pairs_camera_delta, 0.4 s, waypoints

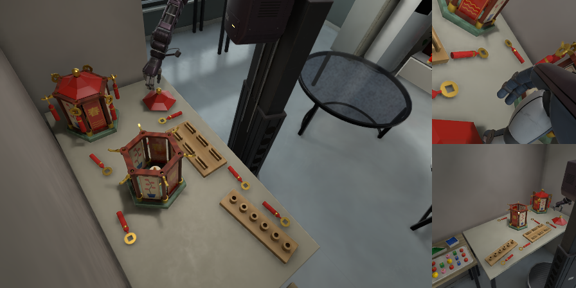R -271 -265 1131, -13 62 77, -39 68 -62, 42, tips 12 12 105, 20 67 105, 5 67 105, -8 34 55, -18 33 50. Base. Camera 910, 12 -61 -78

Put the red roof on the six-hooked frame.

position x=+0 y=-16 z=+63 rotation rx=+1.1 ry=+0.7 rz=+0.2 grip=-1 thumb thumb_x=+0 thumb_y=+0 thumb_z=+0 index index_x=+0 index_y=+0 index_z=+0 middle middle_x=+0 middle_y=-1 middle_z=+0 ring ring_x=+0 ring_y=+0 ring_z=+0 little little_x=+0 little_y=+0 little_z=+0 | base forward=+0 left=+0 turn_left=+0.0
